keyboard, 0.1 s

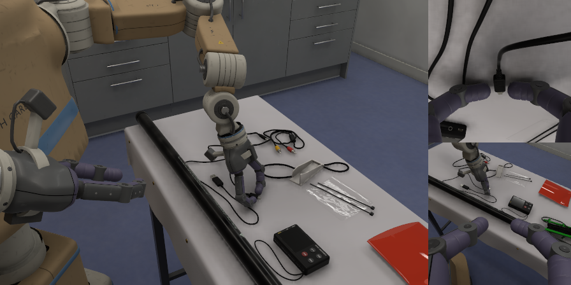R -115 297 374, 55 52 65, 80 -10 -60, 24, tips 0 -21 146, 0 20 147. L 86 597 678, 34 92 -17, 44 0 90, 16, tips 0 16 130, 0 -17 130. Camera 598, -1 55 84, 100 2 0

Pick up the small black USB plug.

L> x7 thumb 0 -1 0 index 0 3 0
